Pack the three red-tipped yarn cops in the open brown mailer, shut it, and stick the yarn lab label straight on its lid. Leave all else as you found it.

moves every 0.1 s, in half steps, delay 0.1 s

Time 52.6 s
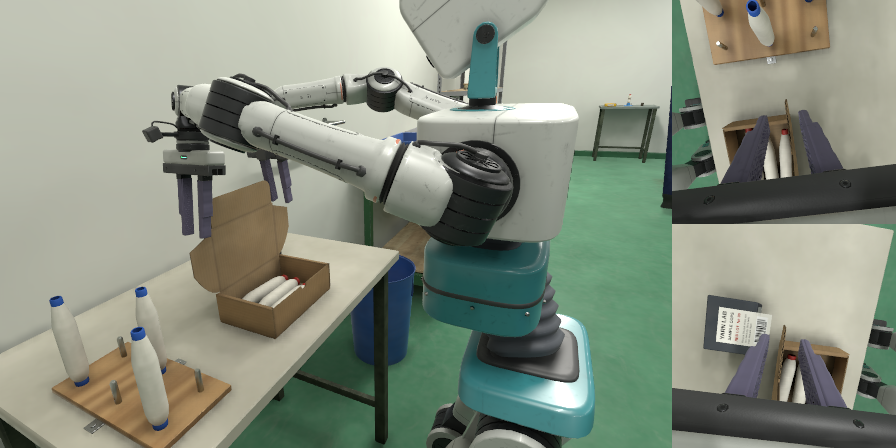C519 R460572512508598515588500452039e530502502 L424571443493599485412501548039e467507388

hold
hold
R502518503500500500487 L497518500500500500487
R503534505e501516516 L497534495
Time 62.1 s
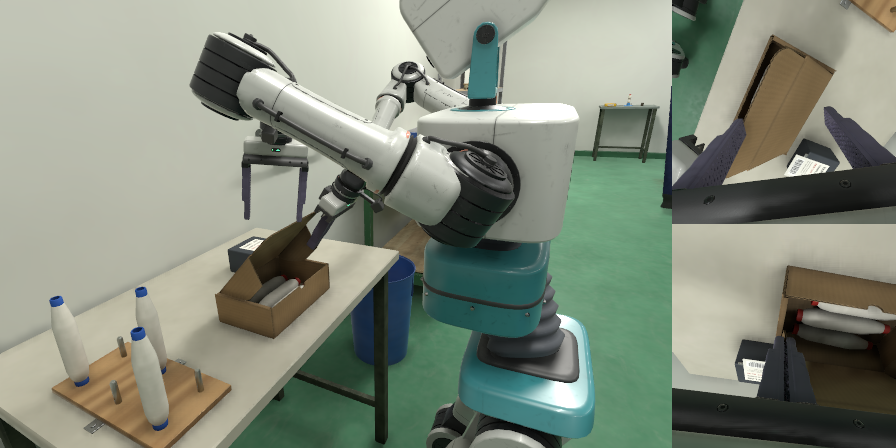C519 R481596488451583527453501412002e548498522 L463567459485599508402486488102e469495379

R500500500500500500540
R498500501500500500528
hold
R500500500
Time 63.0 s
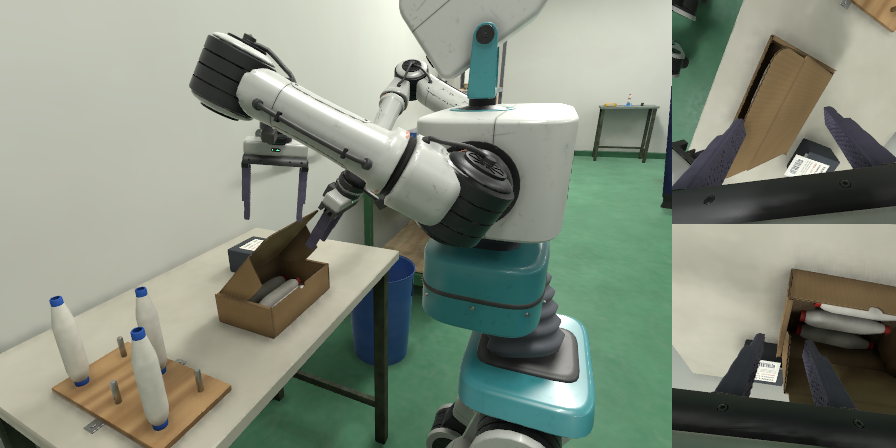C519 R485593490451583527453501412051e553496524 L463567459486599508402487488103e469495379

R516454572486494500500e628542574
R487464580480492499500e612548556
R455472573476492500500
R429478552476490500500
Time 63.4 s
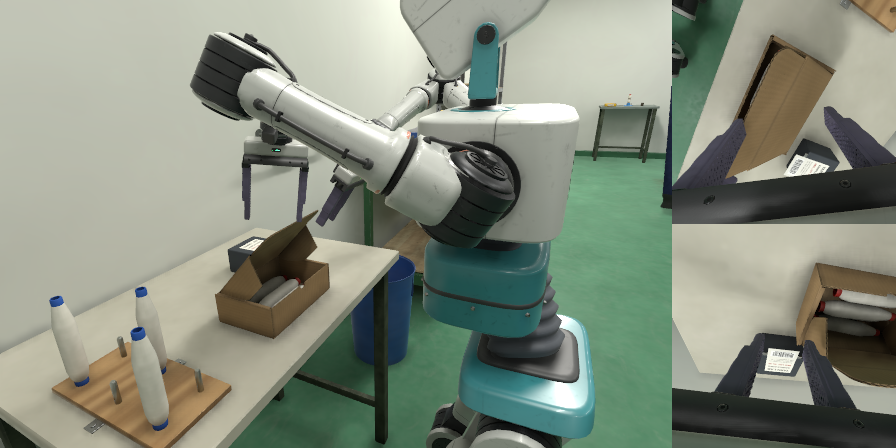C519 R489583504450585516457491410051e578502539 L463567459485599508402486488102e469495378

R411490526477490499500
R402500500477490499500
R402510475477490499500
R407518458480492499500
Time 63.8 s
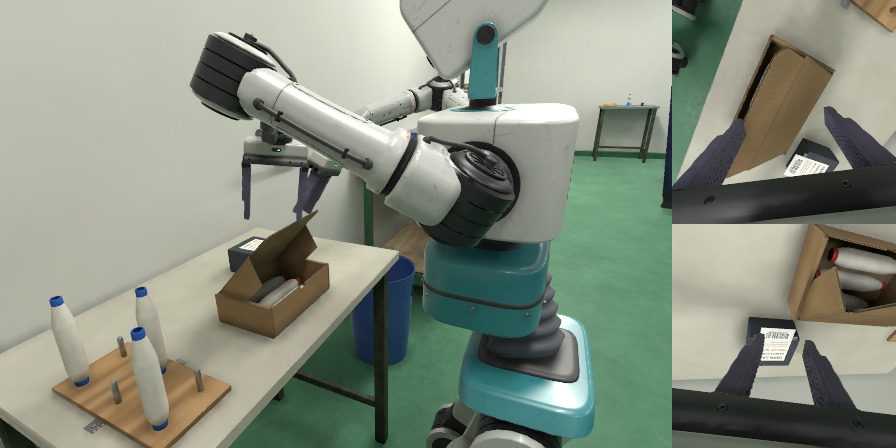C519 R471581511450587496463474411051e573507539 L463567459485599509402486488103e469495378

R413530449482492498500e415526472
R421542446484492499500e417534468
R426552449486494498500
R432566455486494498500
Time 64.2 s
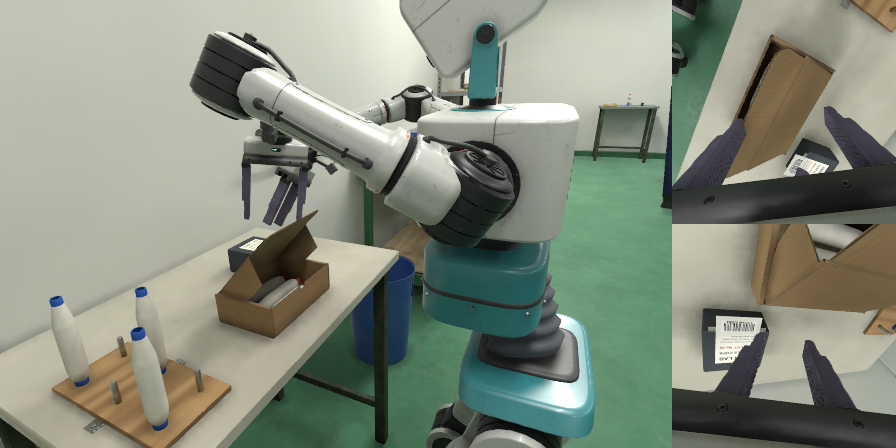C519 R452586501452586480468462413051e555514534 L463567459485599509402486488102e469495379

R438576463489496498500
R444584468492496499500
R456586465492496499500
R472588456492498499500
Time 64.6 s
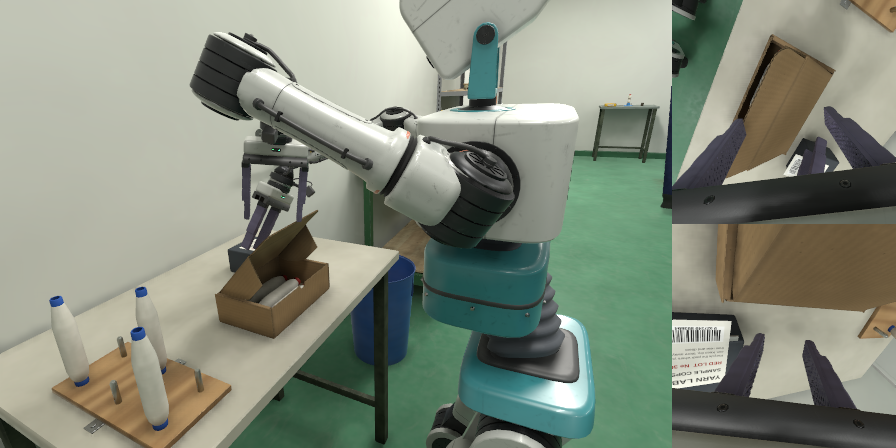C519 R438601493455584471470455416051e540528525 L463567459485599508402486488102e469495378

R490574451494498499500
R513548452
R520524466
R513508484
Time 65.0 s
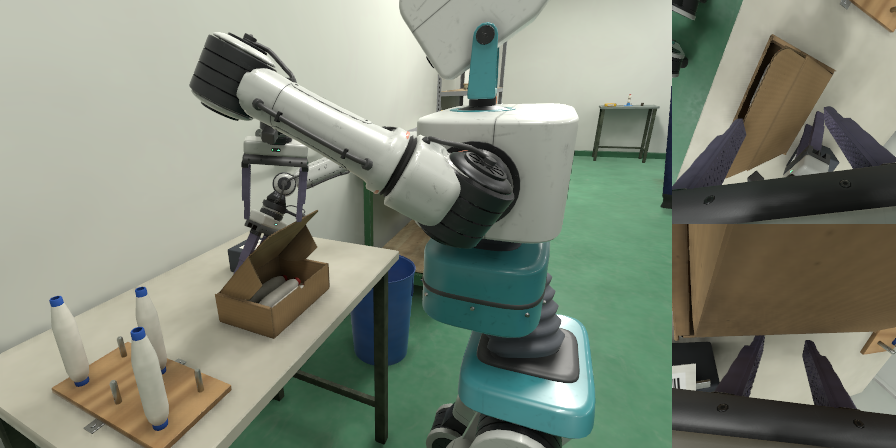C519 R435616484457583466470451418051e535538520 L462567459485599509402486488103e469495378

hold
hold
R503502498 L503502498508500514500e508480487
R505502497 L508504494515500529500
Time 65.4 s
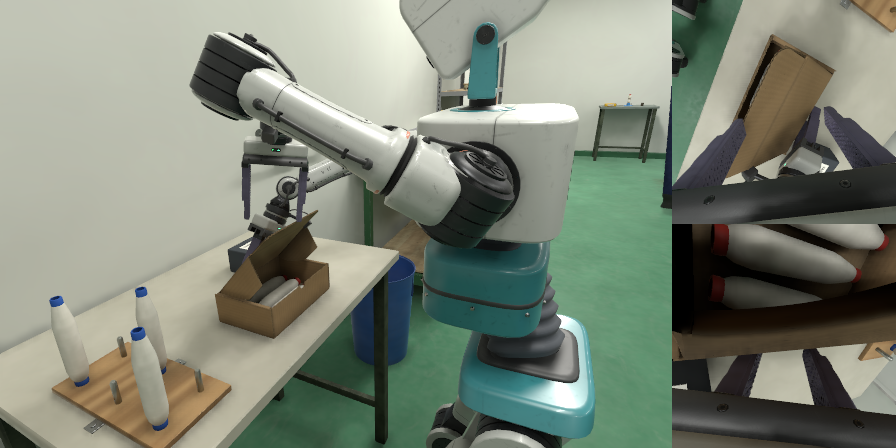C519 R437617482456583467470452418051e536537521 L463567459485599509402486488103e469495378

L513506491517500535500
L513510491517498535500
R503504498 L513514491520498535500
L511518492520500535500
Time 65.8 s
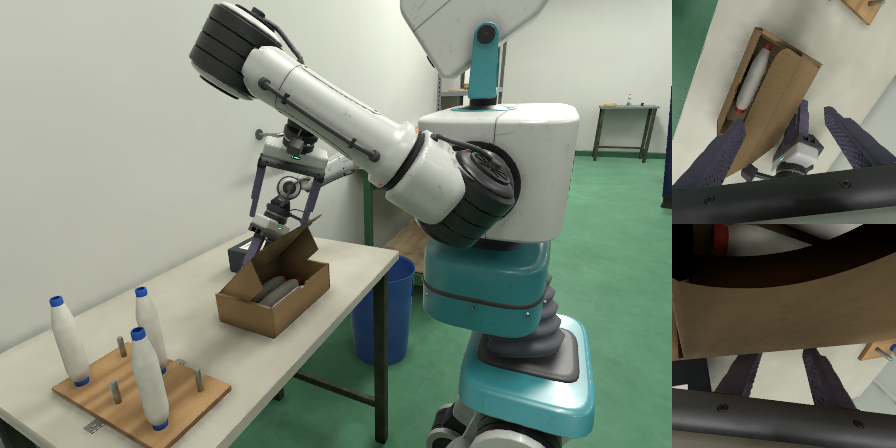C519 R437617482456583467470451418051e536537521 L466567457464591520407466485103e473488373

L507532493517498535500
L504548495515498536500
L492558503515498531500
L481562508513498525500
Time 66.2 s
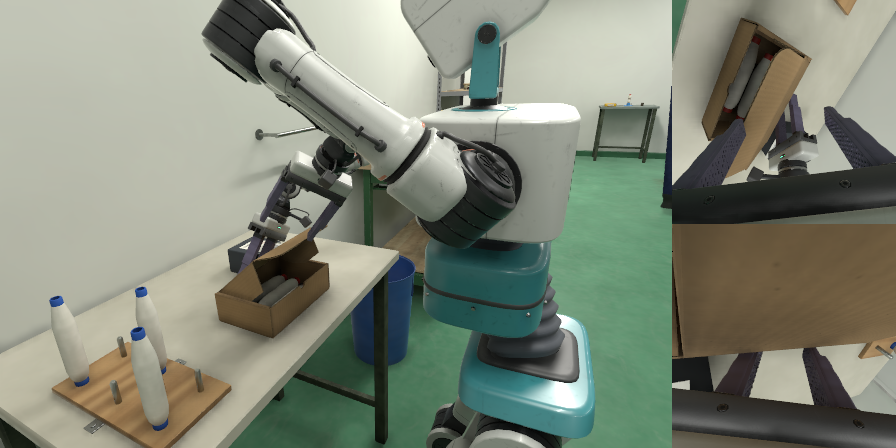C519 R437617482456583467470451418051e536537521 L470573455444576532417447480103e476484377

L475558510e496534557
L474554511501498504500e492530535
L477546509492498489500
L485540506484498474500
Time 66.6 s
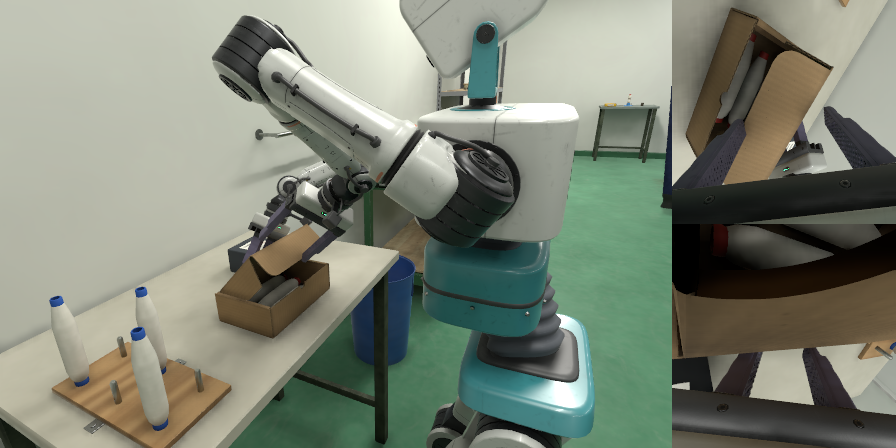C519 R437617482456583467470451418051e536537521 L466585457436568536423441476102e474491387

L488530504481498469500
L491526504480500468500
L492524503482500467500
L493522505482500467500
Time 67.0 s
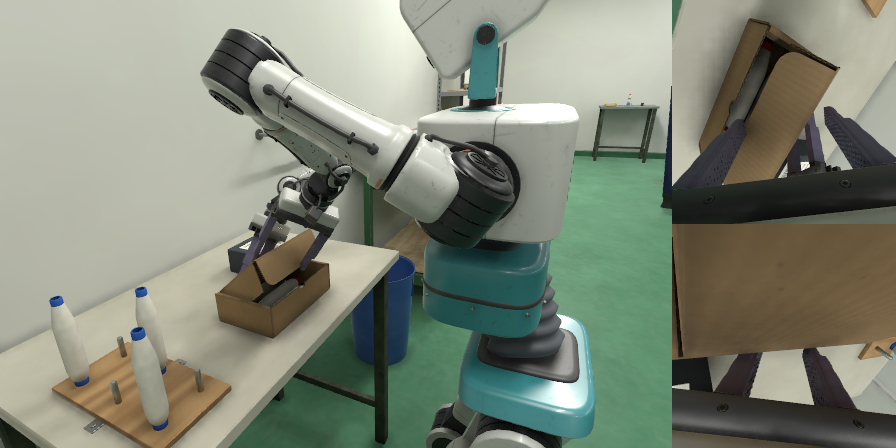C519 R437617482456583467470451418051e536537521 L464592458453584525412456483102e471494383

L493522505483500468500
L495520503484500470500
L497512502489500481500
L498506501497498492497
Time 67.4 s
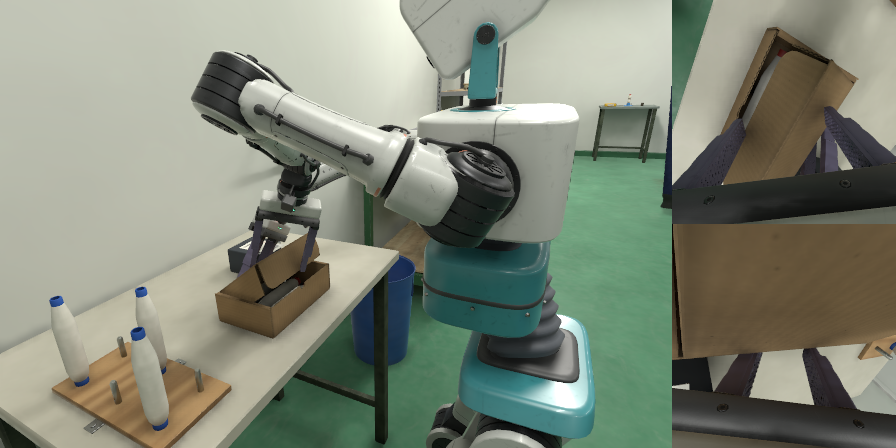C519 R437617482456583467470451418051e536537521 L463596459475596514404477487103e467501382

L500504500502498499509
hold
hold
hold
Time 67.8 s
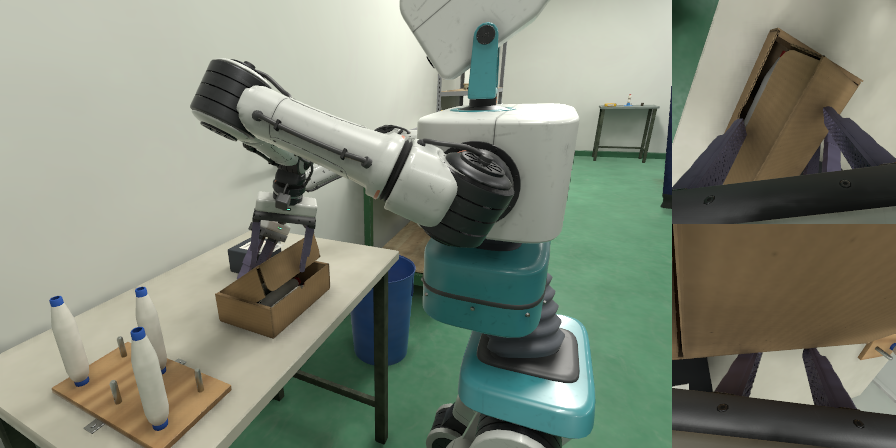C519 R437617482456583467470451418051e536537521 L462597459478597512403479488101e467502383

hold
L501502502500498500497
hold
hold
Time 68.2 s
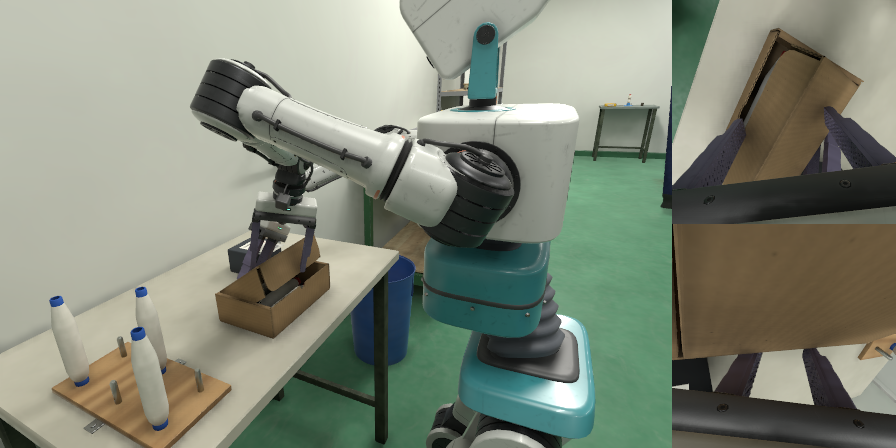C519 R437617482456583467470451418051e536537521 L462597459478597512403479487103e467502383

R502504496502500499489 L498512501496502491496
L498524501491504484509
L503532498493500483500
L508534497494498485500
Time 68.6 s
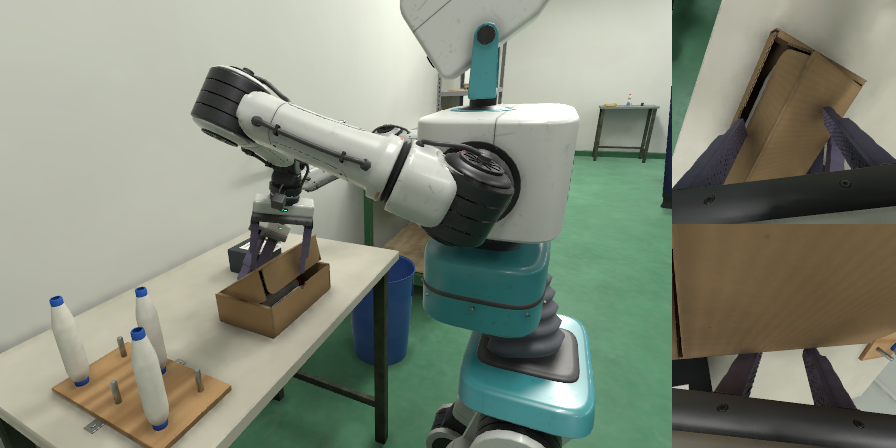C519 R437617482456584467470452418051e536537521 L462599459483598509402484490099e466505384

R502504496499498498500 L511532495492498481500
R500498500 L514530492490500478500
R497474524498502501500 L518528490492500479500
R497444551495504503500 L521526488495498482500
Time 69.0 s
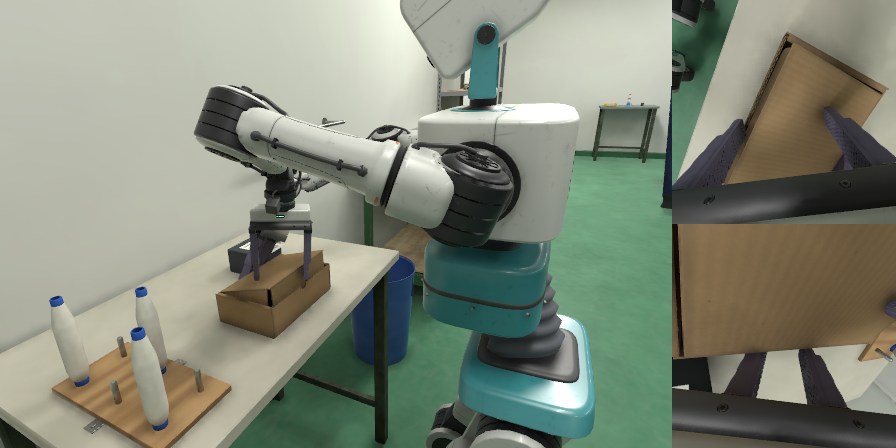C519 R438617482457584466470452418040e536537521 L464604458494600502401494491103e465510387

R504432555487510509500 L525524487495498486500
R516438545479518515500 L527522486495498489500
R525450532475522517500 L519514492
R527460525474522518500 L511506495
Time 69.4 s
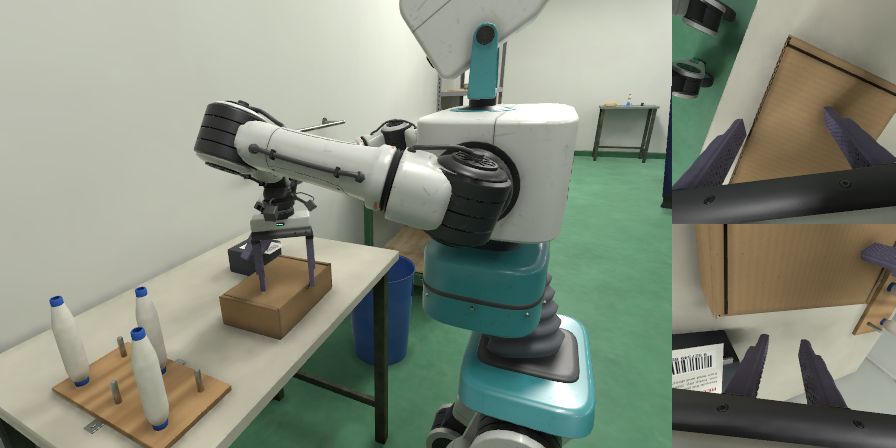C519 R439605492449577463467442425040e545534529 L468608456502600498400502490102e464514387

R527472525473522517500 L502480496
R529480528474522516500 L494452495499500496500e502474486
R533486530475522517500 L461448496502500499500
R535492532474522518500 L428464494501500502500
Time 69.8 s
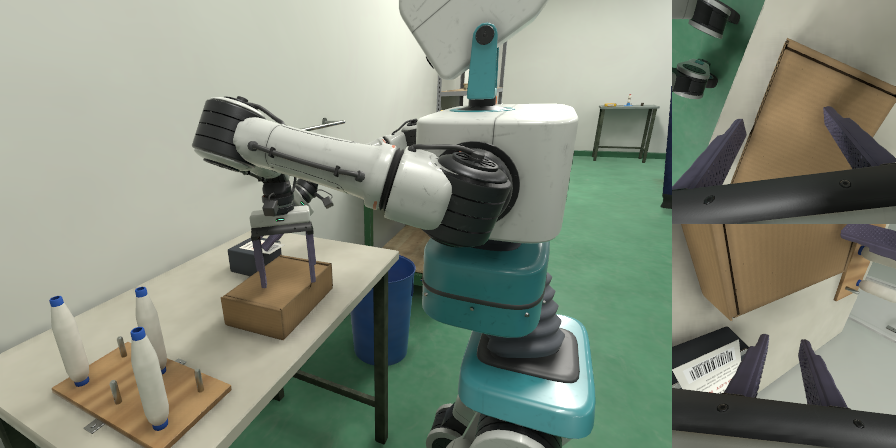C519 R445598498433562460465425444040e562536539 L468604455504600497401503490102e464511386

R532500532473522517500 L412480493502500503500
R532502532473522517500 L411484494502500503500
R533506530474522518500 L409484492502500503500
R533512533474522518500 L415486493502500503500
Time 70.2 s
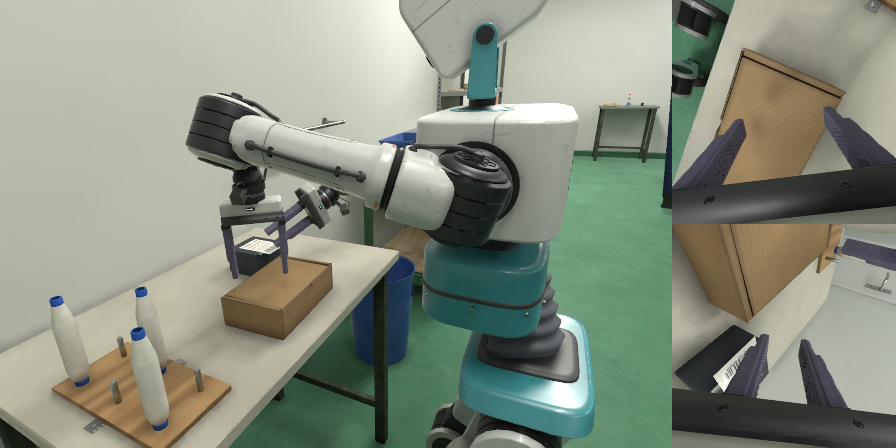C519 R452597505419544462467412466040e578545543 L451598453502600499401502490102e463512383

R530518533475522517500 L446492496501500504500
R531520530477522516500e565584471
R529524528477520516500e559588459
R525526529477520516500e553596446
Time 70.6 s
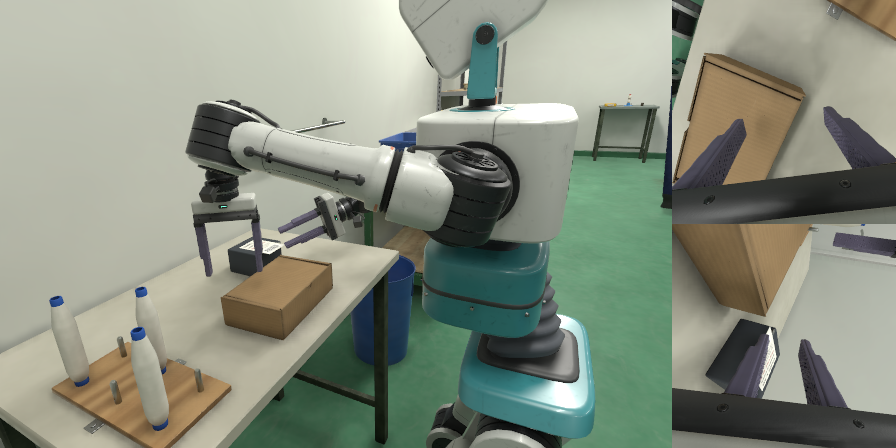C519 R459600512409527470475404489040e593562540 L439596452500600500400500490102e463514383

R502530523479518515500e523590442
R468528513484516511500e483574448
R447518501490510507500e456550462
R445512492
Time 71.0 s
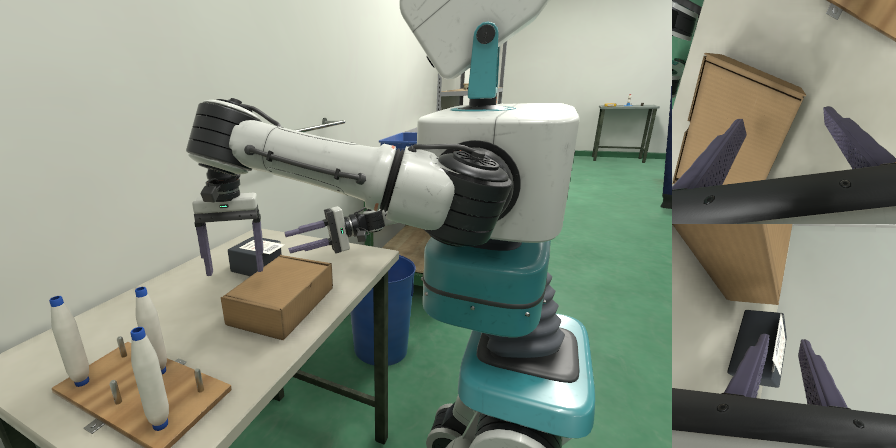C519 R459605517403513479485401506040e598580529 L439596452500600500400500490102e463513383

R463504492
R485502496
hold
hold
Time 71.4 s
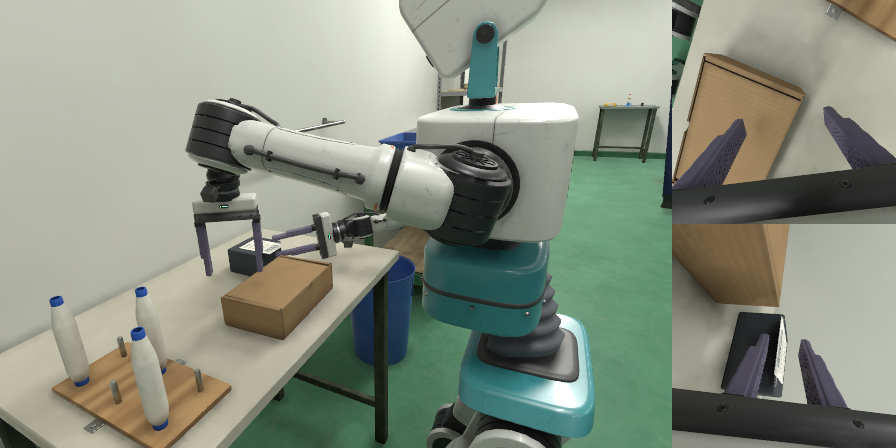C519 R451607515403512480486401508040e590584526 L439596452500600500400500490102e463513383

R500500500500500500461 L500500500500500500460
L500500500500500500460
L500500500500500500460
L500500500500500500460
L500500500500500500460
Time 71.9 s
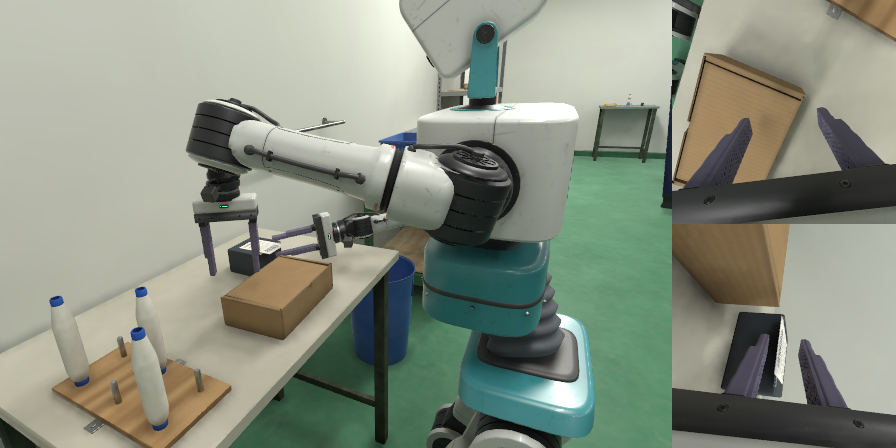C519 R451607515403512480486401508040e590584526 L439596452500600500400500490075e463513383

L500500500500500500460
L500500500500500500464
hold
hold
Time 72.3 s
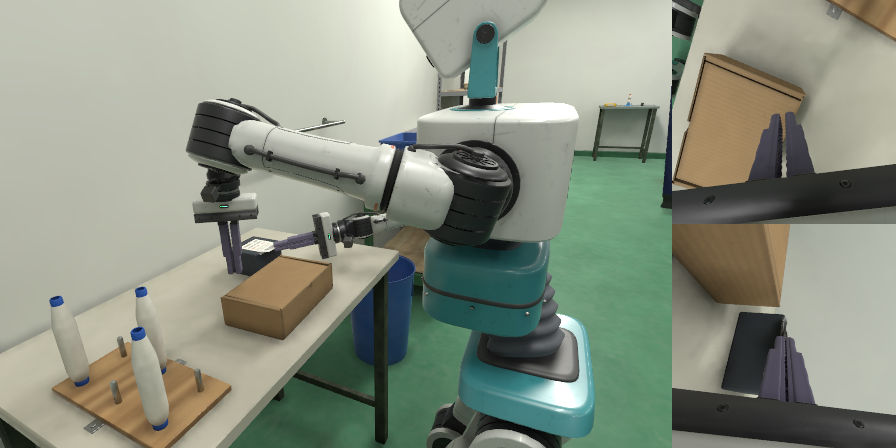C519 R451607515403512480486401508000e590583526 L439596452500600500400500490000e463513383

hold
R501494502
R506472498
R513452494
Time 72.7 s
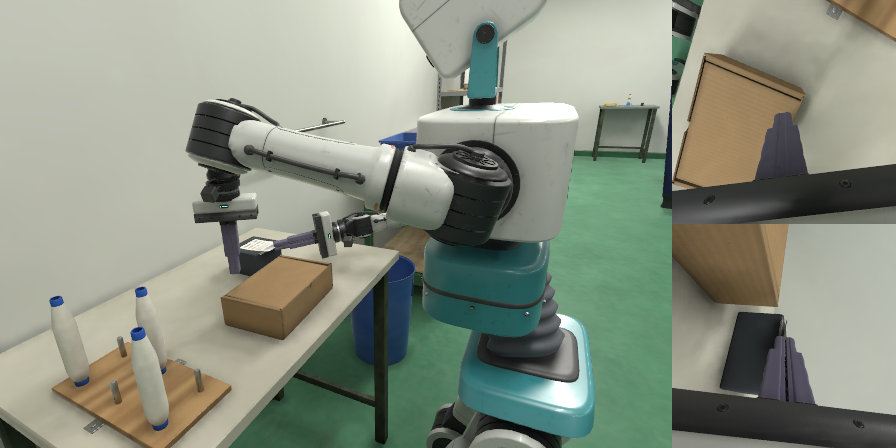C519 R451606515403512480486401508000e590583526 L439596452500600500400500490000e463513383

R516442491
R516444484
R520466452500498500500
R526486421499496498500
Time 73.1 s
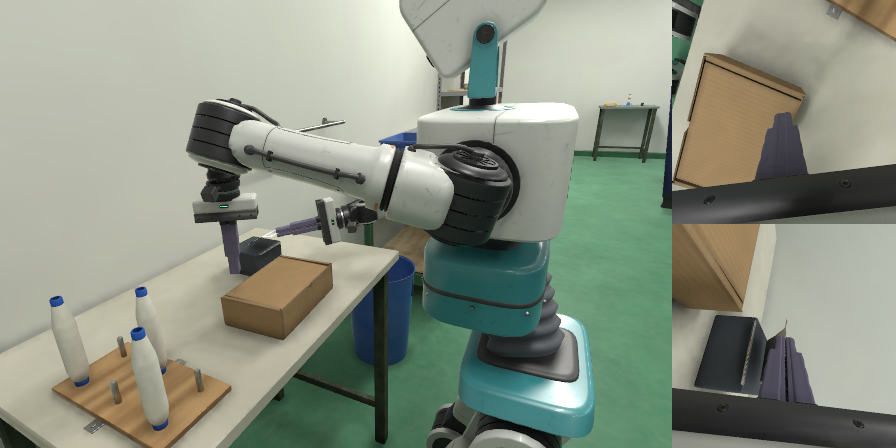C519 R455594512403512481486401508000e594575533 L439596452500600500400500490000e463513383

R528494407499496498500
R527494406499496498500
R527496406498496497500
R528496407
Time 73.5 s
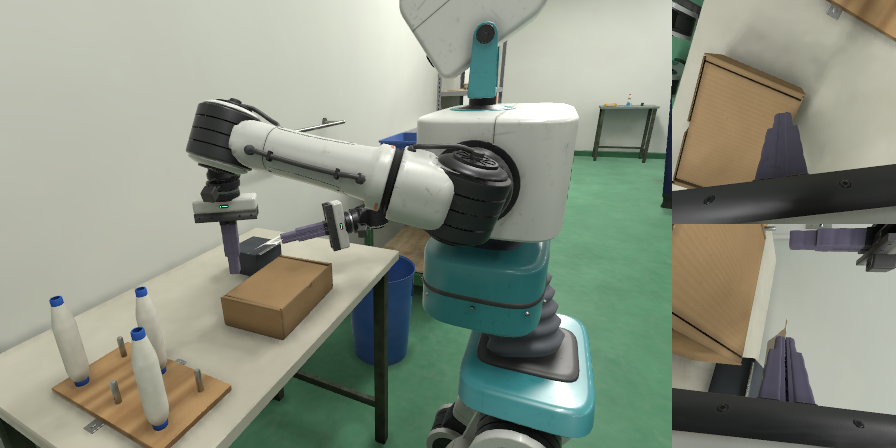C519 R461593492403514478484402509000e596574534 L439596452500600500400500490000e463513383

R528496407499496498500
R529496405499494498500
R527494406498496497500
R527496416498496497500
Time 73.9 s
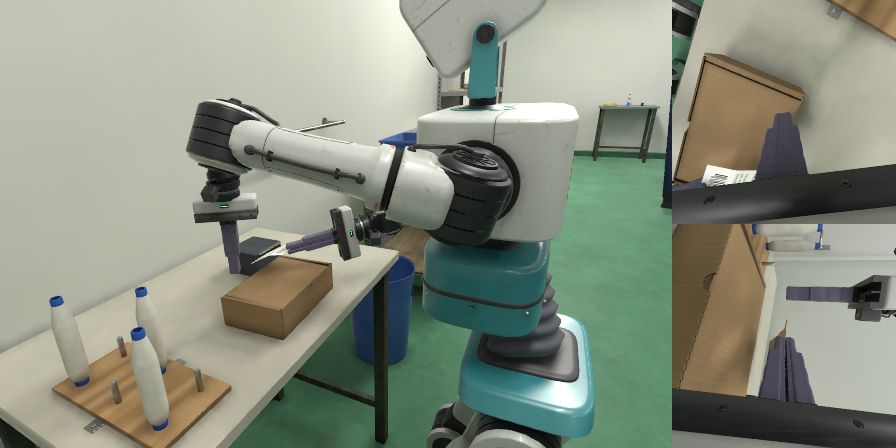C519 R467592472404515475482402509000e594576532 L439596452500600500400500490000e463513383

R516498450
hold
hold
hold
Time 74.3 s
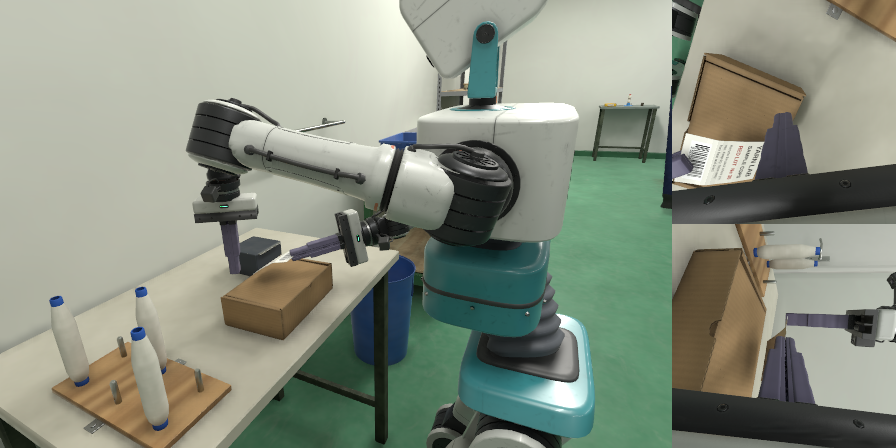C519 R470592463405516474481402510000e591580529 L439596452500600500400500490000e463513383

hold
R500504500
R500526500
R500546500 L503500505
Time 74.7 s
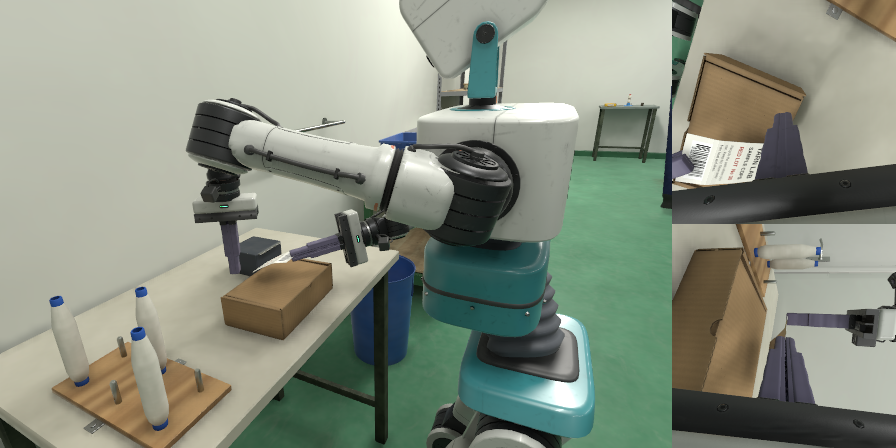C519 R470593463405516474481402509000e591580529 L439596452500600500400500490000e463513383

R503544498 L527502535500496500500
R507532495e509514489 L553506565500492500500
R508526497e509510491 L564512577500492500500
R506524498e510512490 L558520572500494500500
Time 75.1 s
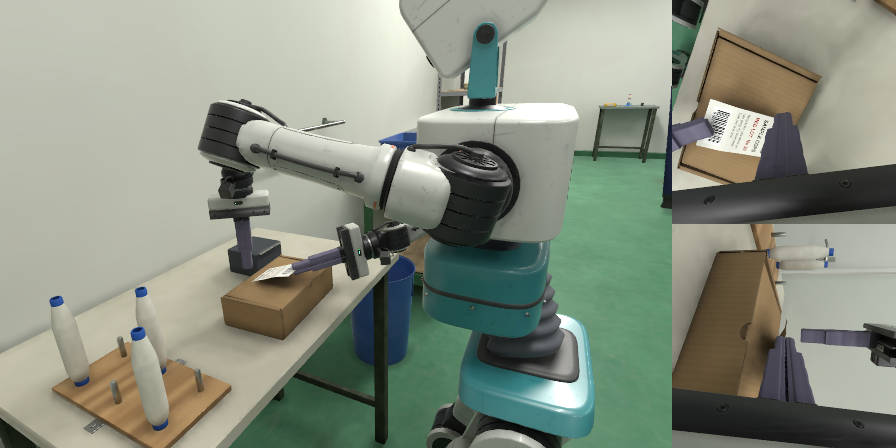C519 R471601462405516474481402510000e594584526 L447597462500600500401500487000e465514389

R503512498e507508493 L538542547500496500500
L518562522
R500500500 L505558507
L501538502
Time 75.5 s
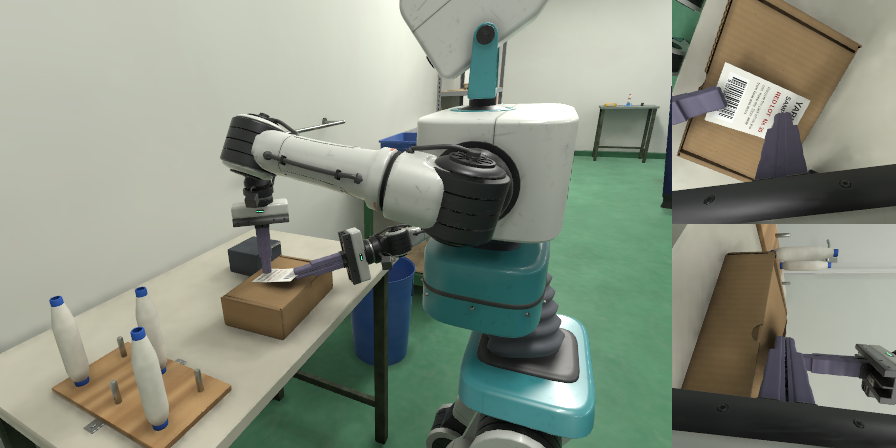C519 R472604462405516474481402510000e596586524 L454607470500600499401500484000e469519400

L500516500
hold
R502500499500500500500
hold
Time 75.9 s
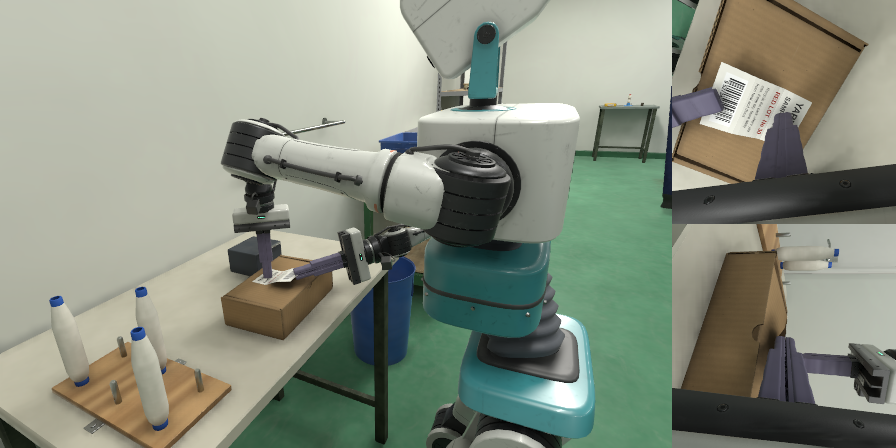C519 R471604462405516474481402509000e596586524 L454608471500600500401500484000e468521400

R502500499500500500513
hold
hold
hold
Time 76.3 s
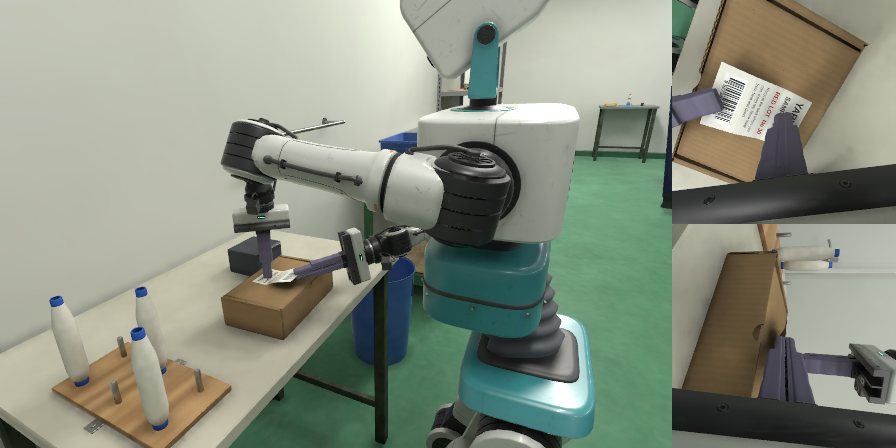C519 R471604462405516474481402509000e596586524 L454608471500600500401500484000e468521400

hold
hold
hold
R509500496
R520500491
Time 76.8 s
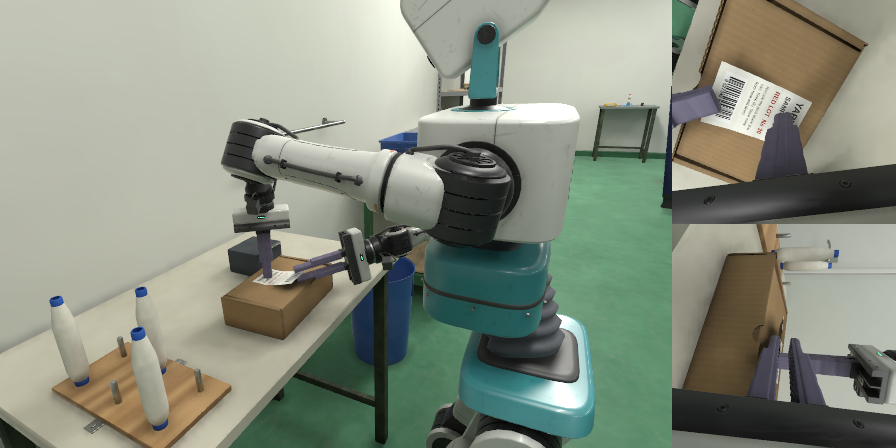C519 R472604462405516474481402509013e596586524 L454608471500600500401500484000e468521400

R528500488
R532498490 L500508500
R541490513 L503486498
R546482541 L511466495
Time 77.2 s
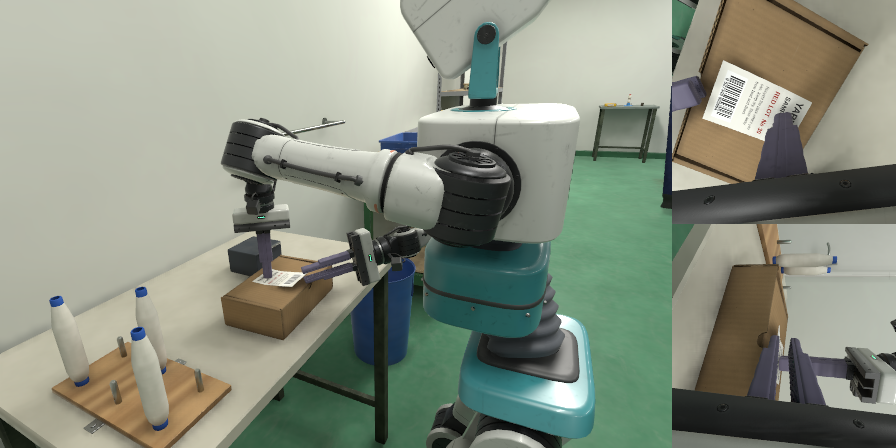C519 R478603459405516474481402509013e600586524 L454608471500600500401500484000e468521400

R528474558 L532466483e496462476
R503472567 L551490475e493468473
R482472571 L538518481e495490486
R476476568 L516532491e497508495
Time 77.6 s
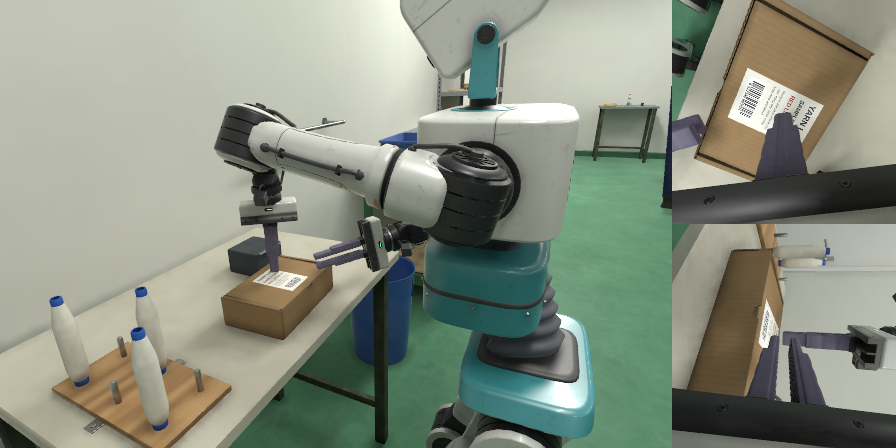C519 R484598471405516474481402509013e610576530 L460604467500600500401500484000e468515396

R485486542 L503532498e498514501
R496494515 L500522500
L500510500
L500508500
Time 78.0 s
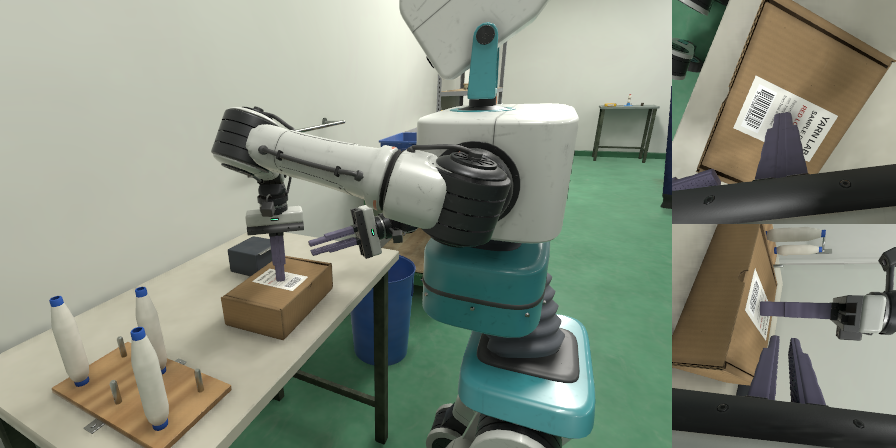C519 R481595480405516474481402509013e610571533 L462609466500600500401500484000e467517396

L504488499
L511468495
L533470484
L551492475
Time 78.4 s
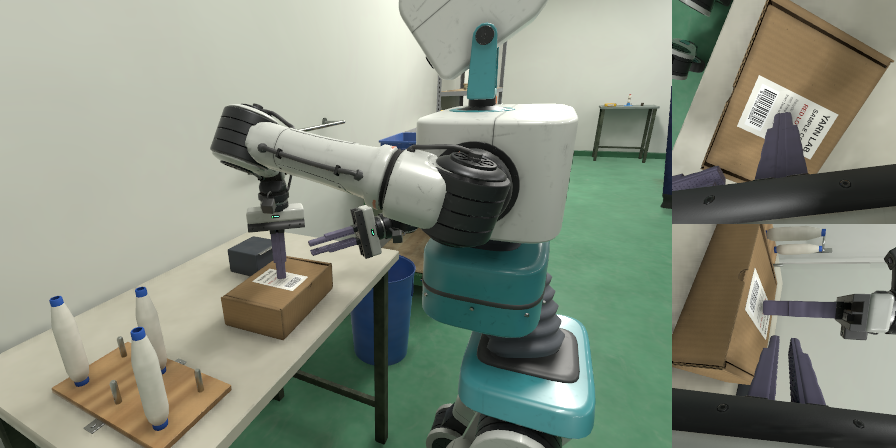C519 R480595480405516474481402509013e610571533 L463606466500600500401500484000e467515395

L538516481
L514528492
L503530498
L503522500
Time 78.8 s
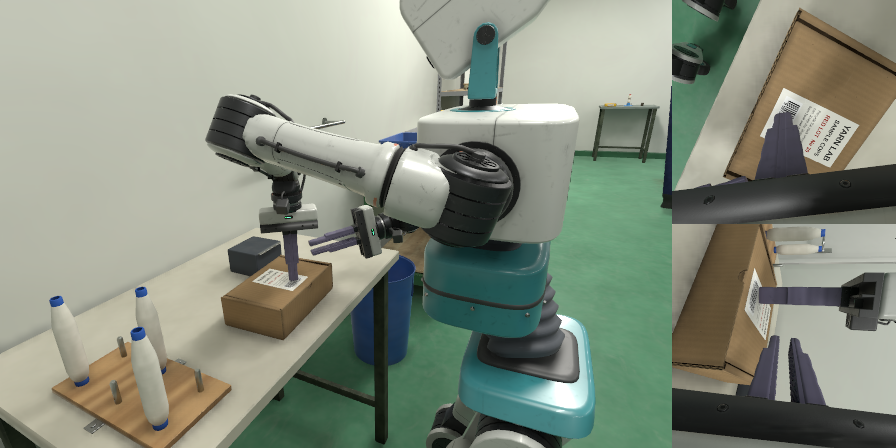C519 R480595480405516474481402509013e610571533 L470607462500600500401500484000e467513393

L501510502
R498502501
hold
hold
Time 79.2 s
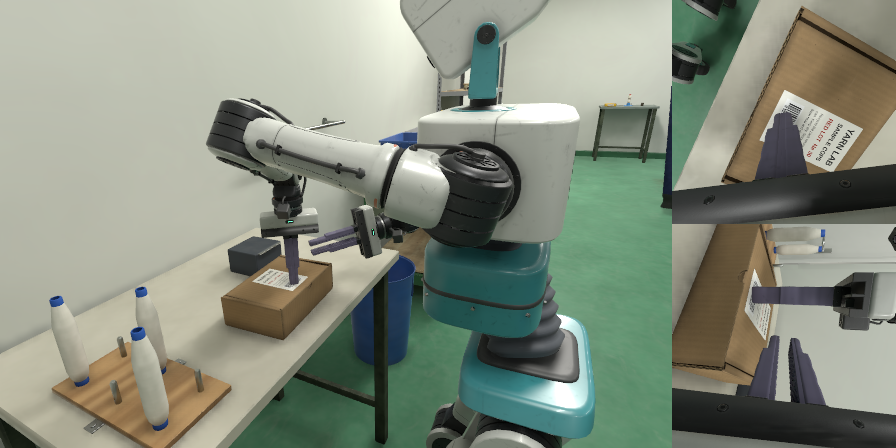C519 R481595480405516474481402509013e610571533 L471609462499600500401499484000e467514393

R495478513500500500540 L499470496502500499540
R489452527500500500540 L496430488502500499540
R490442531500500500540 L489418464500500500540
R491442528500500500540 L487432436499500498540e495452433
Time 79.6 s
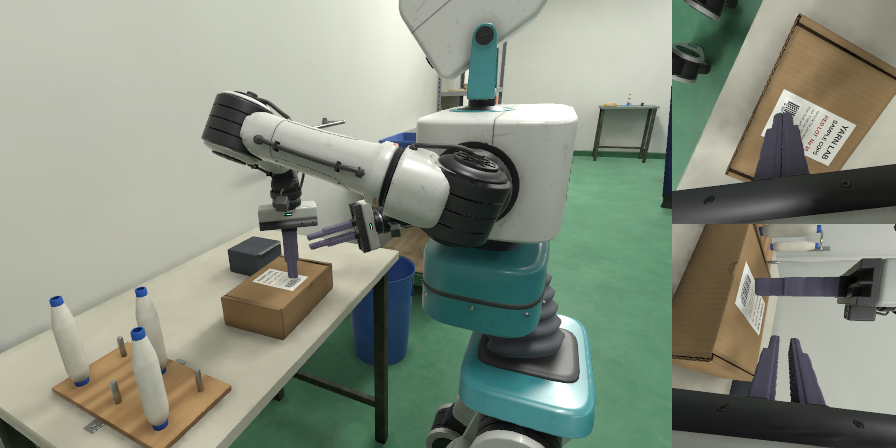C519 R479590483405516474481402509021e609567536 L470602461500600501401500484010e466510390

R489444530500500500528 L482442422499500498539e493458420
R491446528 L482446418
R495466518 L482448418
L482452422
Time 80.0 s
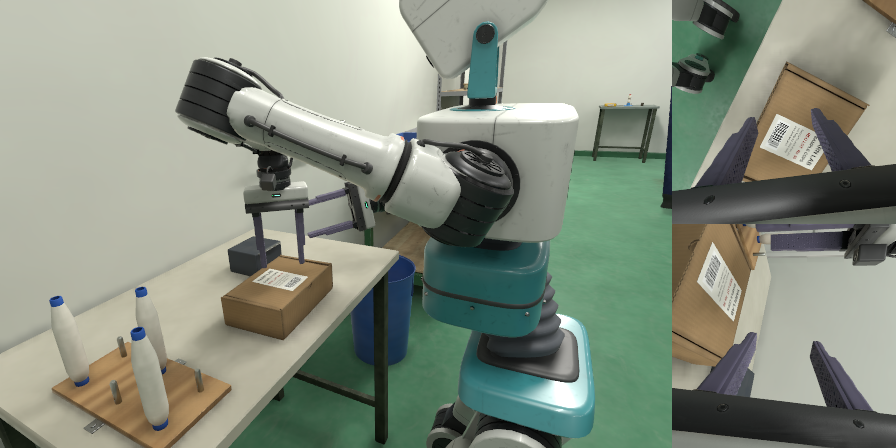C519 R477578490405516474481402509071e608556541 L467588445500600501401500484070e465501373

L488470452
hold
R498500501 L500500500
R498500501
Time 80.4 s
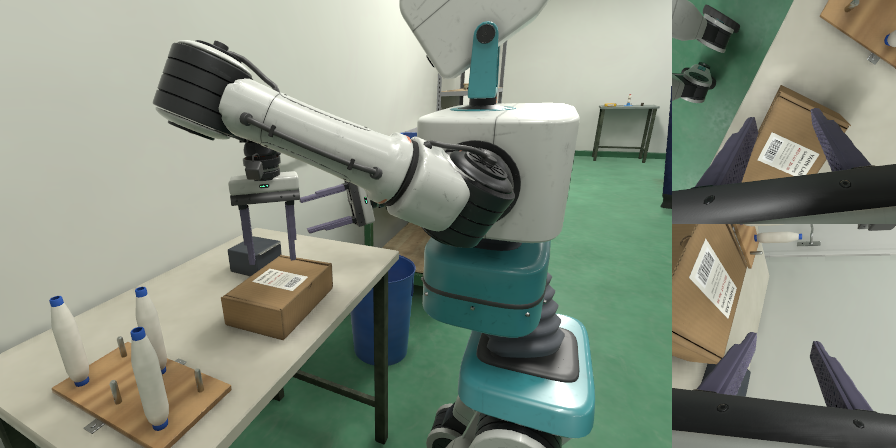C519 R477576490405516474481402509071e608555541 L464581435500600501401500484070e465499361

hold
hold
hold
hold
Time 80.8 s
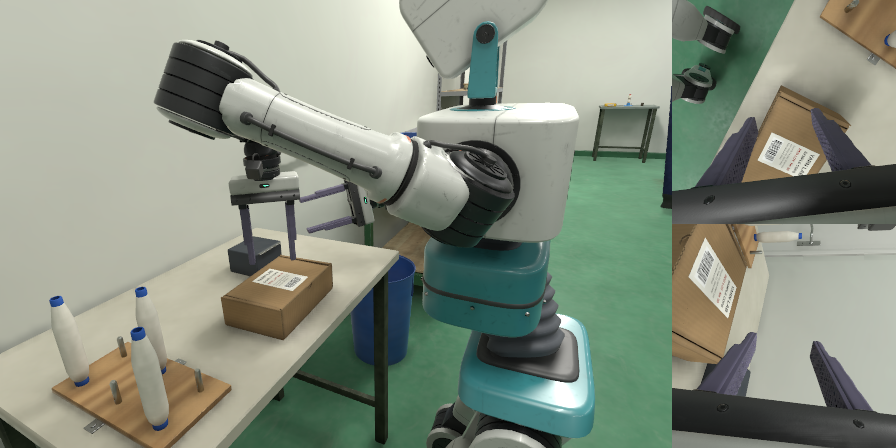C519 R477576490405516474481402509071e608555541 L465581435500600500401500484070e465498361

hold
hold
hold
hold
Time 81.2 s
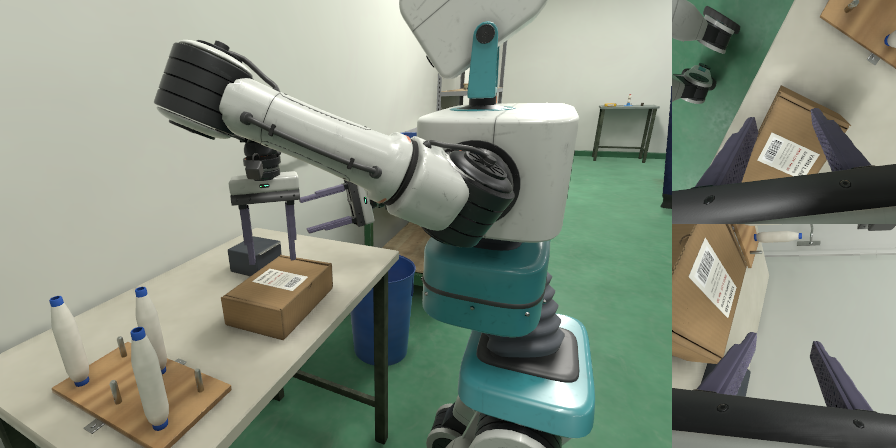C519 R477576490405516474481402509071e608555541 L465581435500600500401500484070e465498361

done
